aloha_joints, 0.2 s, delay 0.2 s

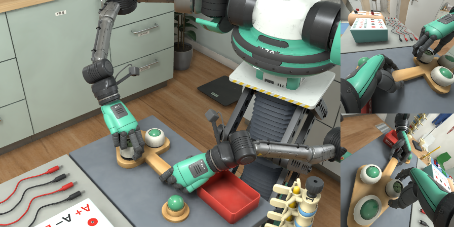R joints 101 66 -109 101 118 -48 -55, 481 -218 48, 0 -1 -100, 26 97 -1, 67, tips 15 6 125, 23 88 125, 6 88 125, -10 40 66, -22 39 59. L joints 24 13 -33 104 39 -59 34, 473 -80 17, -19 -65 -74, -96 27 1, 20, tips 15 -22 124, 15 -69 125, 7 -45 63, -10 -43 56, -22 -42 51. Torso joints 226. Base. Camera 1106 372 767, -66 -48 -58, -59 81 1
[0.418, 0.229, -0.584, 1.812, 0.689, -1.022, 0.600, 0.21, 0.015, -0.022, 0.124, 0.015, -0.069, 0.125, 0.007, -0.045, 0.063, -0.010, -0.043, 0.056, -0.022, -0.042, 0.051, 1.754, 1.157, -1.897, 1.767, 2.061, -0.842, -0.964, 0.70, 0.015, 0.006, 0.125, 0.023, 0.088, 0.125, 0.006, 0.088, 0.125, -0.010, 0.040, 0.066, -0.022, 0.039, 0.059, 0.226, 0.000, 0.000, 0.000]

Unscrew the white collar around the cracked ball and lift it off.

[0.418, 0.228, -0.585, 1.810, 0.687, -1.022, 0.599, 0.05, 0.018, -0.053, 0.114, 0.019, -0.039, 0.114, 0.007, -0.045, 0.063, -0.011, -0.043, 0.056, -0.022, -0.042, 0.051, 1.841, 1.264, -2.007, 2.036, 1.336, -0.634, 0.187, 0.71, 0.015, 0.006, 0.125, 0.024, 0.088, 0.125, 0.006, 0.089, 0.125, -0.010, 0.040, 0.066, -0.021, 0.039, 0.059, 0.226, 0.000, 0.000, 0.000]
